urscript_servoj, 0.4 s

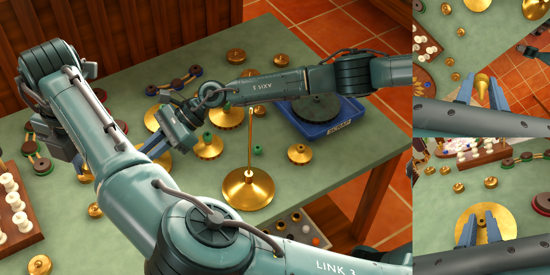R joints 56 8 -60 41 -80 33 -60, 677 17 39, 48 72 -50, 83 -55 0, 17. L joints 113 25 -112 55 114 -93 123, 592 224 295, -1 0 -100, -99 -11 1, 27. Torso joints 379. Base. Camera 195 504 891, 35 -54 -77, -87 -49 -5
servoj([0.9780, 0.1436, -1.0403, 0.7240, -1.3959, 0.5789, -1.0488]) # right
rq_move(215) # right
servoj([1.9783, 0.4350, -1.9605, 0.9664, 1.9929, -1.6218, 2.1498]) # left
rq_move(192) # left
set_torso([0.379])
set_base([0.000, 0.000, 0.0000])

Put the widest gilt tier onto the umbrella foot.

servoj([1.0208, 0.2166, -1.1000, 0.8704, -1.4562, 0.5795, -0.8683]) # right
rq_move(255) # right
servoj([1.9798, 0.4363, -1.9603, 0.9692, 1.9929, -1.6220, 2.1512]) # left
rq_move(255) # left
set_base([0.000, 0.000, 0.0002])
